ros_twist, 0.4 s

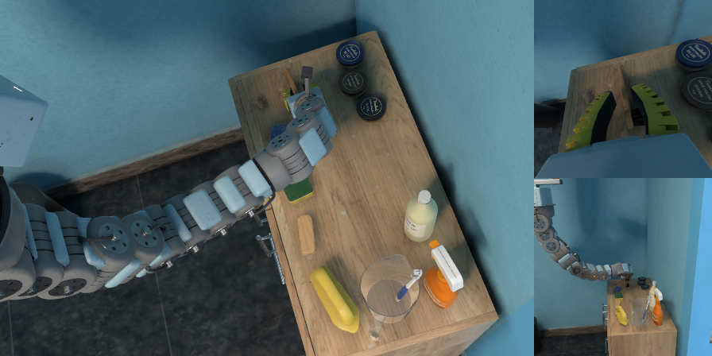R 610 430 66, -4 77 -64, 100 6 0, 29. Base. Camera 548 -364 1375, -5 41 -91, 95 -26 -17

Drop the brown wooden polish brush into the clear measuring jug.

twist: {linear: {x: -0.003, y: 0.007, z: -0.007}, angular: {x: 0.00, y: 0.00, z: 0.00}}
gripper: {position: 0.028}
cmd_vel: {linear: {x: 0.000, y: 0.000}, angular: {z: 0.000}}
